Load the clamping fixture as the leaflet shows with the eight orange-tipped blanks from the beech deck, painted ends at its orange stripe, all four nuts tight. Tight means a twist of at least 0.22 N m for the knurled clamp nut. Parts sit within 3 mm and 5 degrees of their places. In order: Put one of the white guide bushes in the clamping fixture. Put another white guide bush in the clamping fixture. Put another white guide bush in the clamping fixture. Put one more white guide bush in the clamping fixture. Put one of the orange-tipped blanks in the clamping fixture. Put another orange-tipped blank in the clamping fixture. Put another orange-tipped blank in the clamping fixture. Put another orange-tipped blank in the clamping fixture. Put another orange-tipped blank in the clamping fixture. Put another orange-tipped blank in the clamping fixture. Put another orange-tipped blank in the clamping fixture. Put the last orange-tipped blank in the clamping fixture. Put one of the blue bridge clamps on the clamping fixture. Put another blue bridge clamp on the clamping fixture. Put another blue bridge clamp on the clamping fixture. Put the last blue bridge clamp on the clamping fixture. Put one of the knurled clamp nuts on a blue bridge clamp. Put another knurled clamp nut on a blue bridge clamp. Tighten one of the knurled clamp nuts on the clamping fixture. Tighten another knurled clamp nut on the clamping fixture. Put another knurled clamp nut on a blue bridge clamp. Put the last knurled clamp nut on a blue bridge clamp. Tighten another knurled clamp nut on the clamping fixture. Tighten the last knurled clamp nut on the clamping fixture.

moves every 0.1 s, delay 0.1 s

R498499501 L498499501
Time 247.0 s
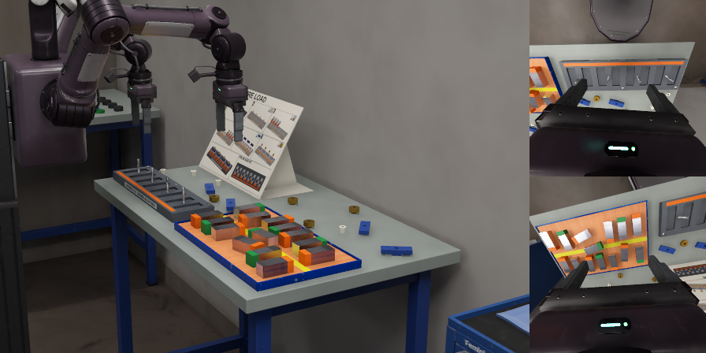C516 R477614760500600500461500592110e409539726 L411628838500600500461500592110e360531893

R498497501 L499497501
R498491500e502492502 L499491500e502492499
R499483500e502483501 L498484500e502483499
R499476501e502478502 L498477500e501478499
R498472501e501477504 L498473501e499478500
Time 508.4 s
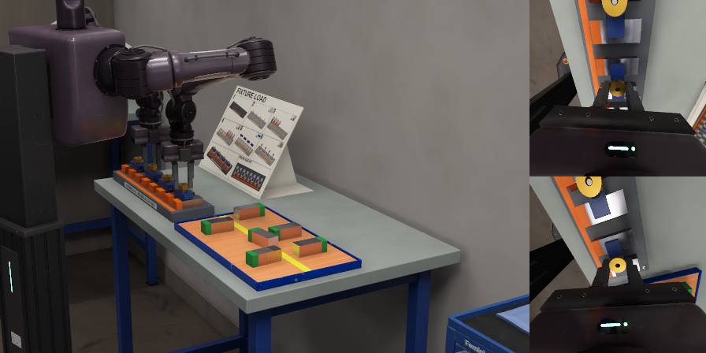C516 R443664812500600500598500519029e493568767 L415664863500600500596500527029e358557892

R500501500501557500500 L498500499500557500500
R500501500500557500500e500500500 L498500499500557500500e502498499
R500501499500557500500e498495503 L498500499500557500500
R500501499500557500500 L498500499500557500500e501501500
R500501499500557500500e502506497 L498500499500558500500
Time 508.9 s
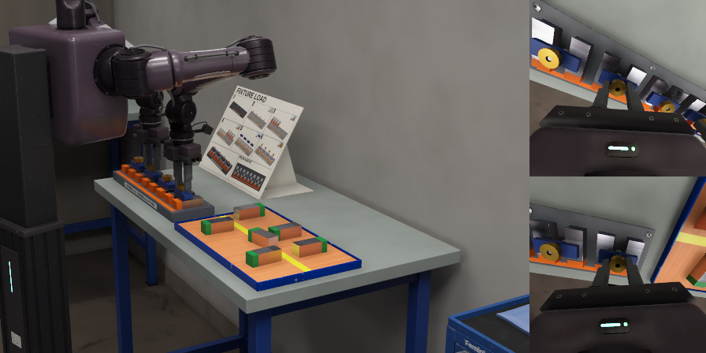C516 R443664812500600500554500416029e493567767 L415664862500600500560500420029e360553890

R500501499500557500500e499498501 L498500500500558500500e499501501
R500501499500557500500 L497500500500557500500e499505501
R500501499500557499500e501506499 L497500500500557500500
R500501499500558500500e499498502 L497500500500557500500e499504501
R500501499500558500500 L498500500501557500500
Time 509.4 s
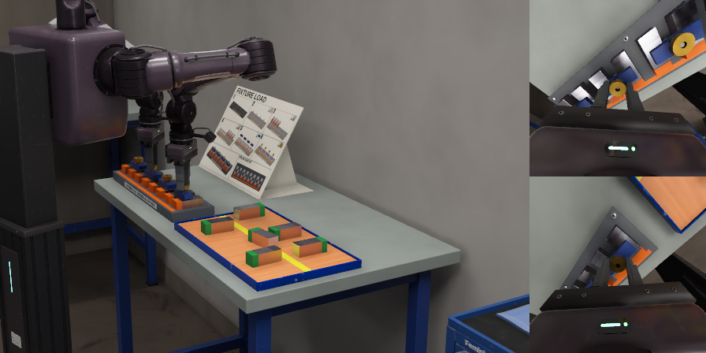C516 R443664812500600500460500408029e493568766 L415664862501600500467500406029e360552890

R500501499500557500500e500504500 L498500500501557500500e502502500
R500501499500557500500e499498502 L498501500501557501500
R500501499500555500500e499496503 L498500500501555500500e504495497
R500501499500550500500 L498501500500550500500
R500501499500536500500 L498500500500536500500
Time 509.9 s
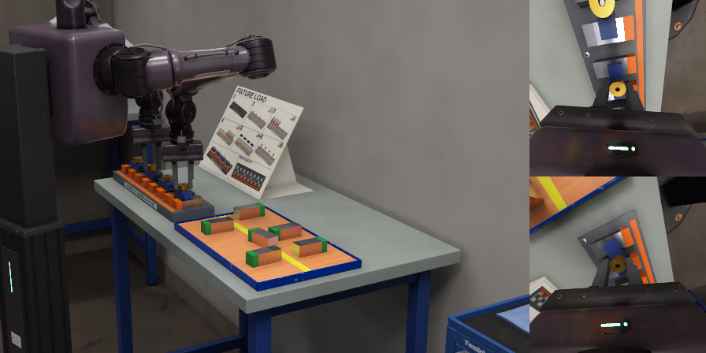C516 R443664812500600501400500502029e493567767 L415664862500600500400500493029e361551890

R500501499500517500500 L498500500501517500500
hold
hold
R500501499500500500510 L498500500500499500510
hold
hold
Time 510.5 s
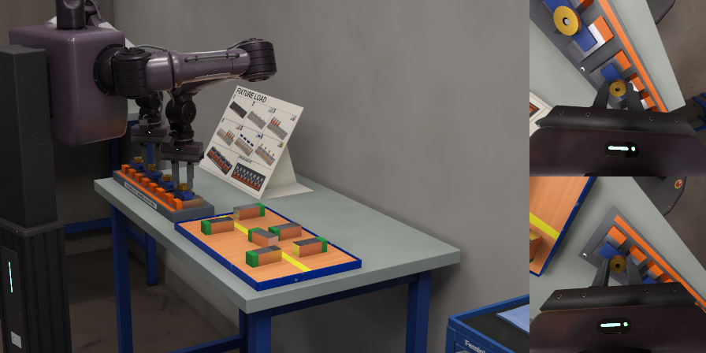C516 R443664812500600501403500526029e493568766 L415664862500600500402500518029e361550889

hold
L499500500
L500500499500500500500
R499499499500496500500 L499499499500497500500
R499498499500480500500 L499498499500481500500
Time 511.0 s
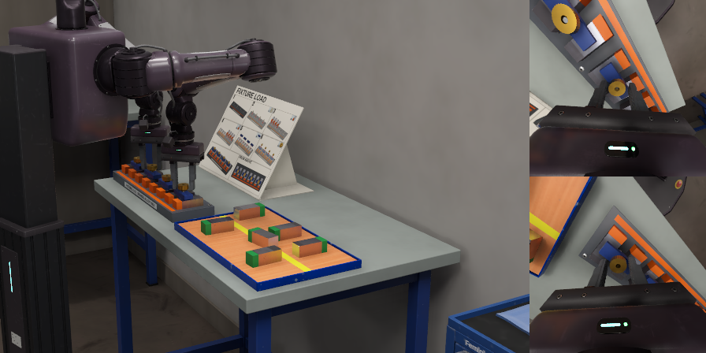C516 R443665812500600500403500524039e493568766 L414665863500600500401500516039e361550889

R499498499500462500500e498491503 L499498499500462500500
R499498499500451500500 L500499499500450500500
R499499500500446500500 L499500500500446500500
R499500499500443500500e497490504 L499500499500444500500
R500499499500443499500 L500499499500443500500
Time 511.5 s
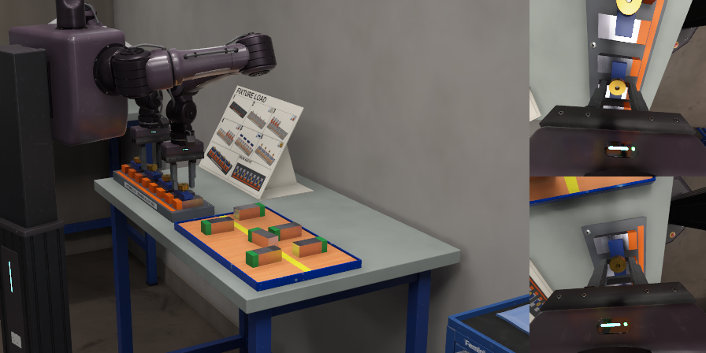C516 R443664812500600500422500438039e492563768 L414664863500600500427500432039e358556892

R499499499500443499500 L500499499500443500500e499510502
R499500499500443500500 L499500499501443500500
R500500499500443500500e496489504 L499500499501443500500
R500499499500443500500 L500499499500443500500
R499499499500443500500 L500499499500443500500e498509502
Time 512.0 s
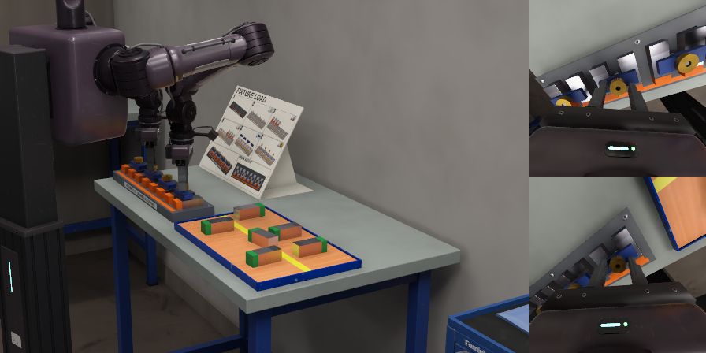C516 R443664812500600500508500400039e491559770 L414664862500600500516500401039e356561893

R499500499500443500500 L499499499500443500500
R500499499500443500500e495487504 L499500499500443500500
R499499499500443500500 L500500499500443500500
R499499500500443500500 L499499499500443500500e498509501
R500500500500443500500 L499499499501443500500
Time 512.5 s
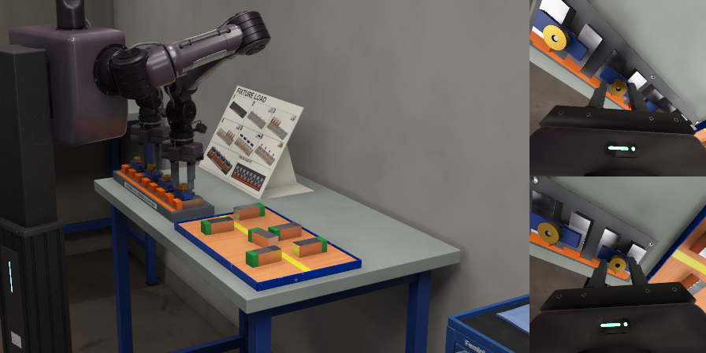C516 R443664812500600500596500472039e487551773 L414664863500600500598500480039e354567894

R500500499501443500500e493487505 L500500499501443500500e501506500
R499499499501443500500 L500500499500443500500e502496500
R499499499500443500500 L500499499500443500500
R499500499500443500500e499499500 L499499499500443500500e500504500
R500500499500443500500 L499500499500443500500e501498500
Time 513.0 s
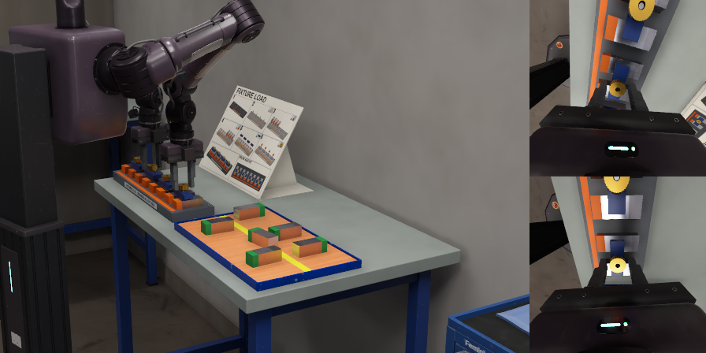C516 R443664812500600500570500572039e484545775 L414664863500600500563500577039e354569894

R500499499500443500500e501501499 L500499499500443500500e502497499
R500499499500442500500e502503499 L500499498500442500500
R499500498500444500500 L499500498500443500500e501500500
R499499499500448500500 L499499499500448500500e501496500
R499499499500455499500 L499499500500456500500
